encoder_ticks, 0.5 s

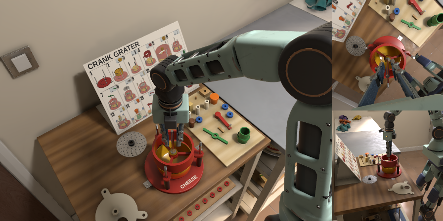R joints 31 17 35 116 -13 51 49, 442 -2 170, 0 0 -100, -62 -79 0, 23. Torso joints 395. Base. Camera 48 268 889, 54 -35 -77, -59 -81 -5
2396,2243,2445,3367,1902,2623,2609,23,395,0,0,2048

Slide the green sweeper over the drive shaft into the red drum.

2427,2165,2454,3281,1972,2771,2519,20,395,0,0,2048
